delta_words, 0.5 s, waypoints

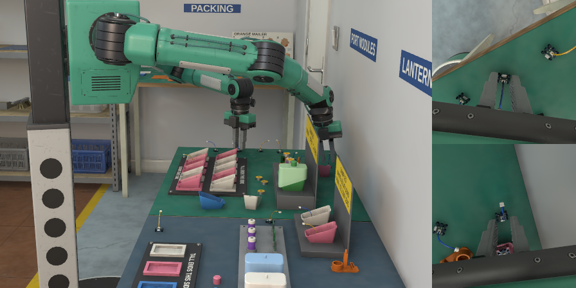R 375 552 1811, 19 98 -3, 96 -19 -22, 20. L 89 559 1993, 0 100 0, 76 1 -66, 20. Base. Camera 1382, 0 27 96, 100 -1 0

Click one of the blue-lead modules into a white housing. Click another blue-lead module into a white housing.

R down 5 tipaway 0 L right 0 B500500500
